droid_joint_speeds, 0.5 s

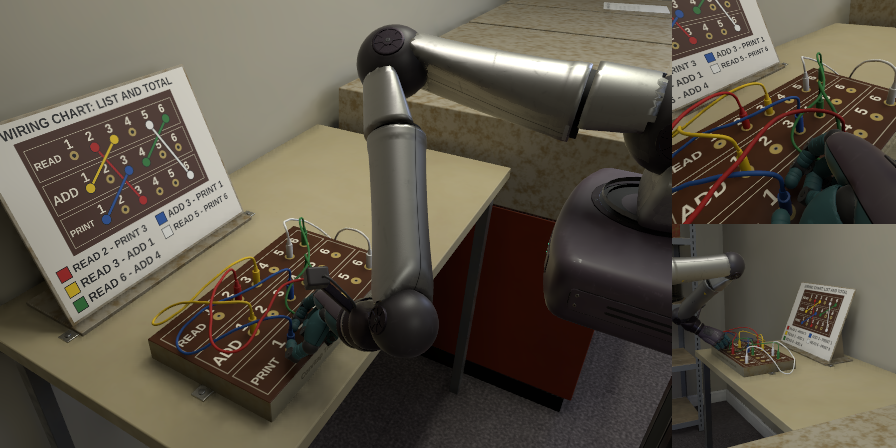R joints -4 86 50 114 45 -97 26, 454 234 56, 59 32 -74, 48 -88 0, 10, tips 17 29 106, 17 65 108, 6 43 74, -10 40 66, -21 39 60. Torso joints 793. Base. Camera 94 694 612, 44 -73 -52, -85 -52 0

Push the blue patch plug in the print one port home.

[0.01, 0.00, -0.01, -0.01, -0.01, 0.01, 0.00, 0.97, 0.000, 0.010, 0.000, 0.000, -0.010, 0.001, 0.000, 0.000, 0.000, 0.000, 0.000, 0.000, 0.000, 0.000, 0.000, 0.000, 0.000, 0.000, 0.000]
